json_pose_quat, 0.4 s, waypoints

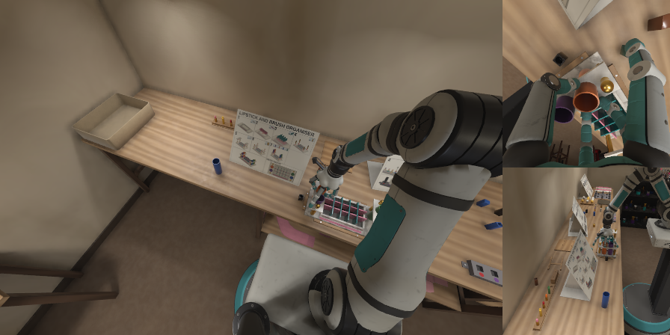R 486 48 912, -1 1 -100, -1 -100 -1, 41, tips 0 -29 147, 90 -29 145, 16 23 147, -16 23 147, -100 -32 140. Base. Camera 8 213 1676, 52 20 -83, 36 -93 0
{"arm": {"position": [0.486, 0.048, 0.912], "rotation": [0.004, -1.000, 0.004, 0.007], "gripper": 0.041, "thumb": [0.000, -0.029, 0.147], "index": [0.090, -0.029, 0.145], "middle": [0.016, 0.023, 0.147], "ring": [-0.016, 0.023, 0.147], "little": [-0.100, -0.032, 0.140]}, "base": [0.000, 0.000, 0.000]}

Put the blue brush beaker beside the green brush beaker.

{"arm": {"position": [0.487, 0.049, 0.928], "gripper": 0.058, "thumb": [0.000, -0.037, 0.147], "index": [0.111, -0.036, 0.131], "middle": [0.022, 0.030, 0.147], "ring": [-0.022, 0.030, 0.147], "little": [-0.109, -0.035, 0.132]}}
